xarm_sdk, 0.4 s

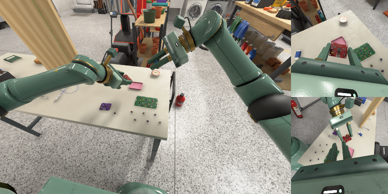R 553 56 225, -23 80 -55, 79 48 38, 17. L 566 183 127, 70 -30 -65, -57 -79 -25, 54. Camera 196 14 449, 64 12 -76, 19 -98 0
right.set_servo_cartesian([553.2, 55.6, 225.2, 145.6, -48.1, 148.2])
right.set_gripper_position(131)
left.set_servo_cartesian([566.2, 183.4, 126.5, -159.1, -45.9, -51.1])
left.set_gripper_position(415)

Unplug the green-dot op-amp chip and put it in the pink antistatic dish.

right.set_servo_cartesian([556.6, 100.4, 191.2, 155.1, -42.4, 147.8])
right.set_gripper_position(132)
left.set_servo_cartesian([540.8, 150.5, 138.9, -155.2, -43.6, -65.0])
left.set_gripper_position(338)
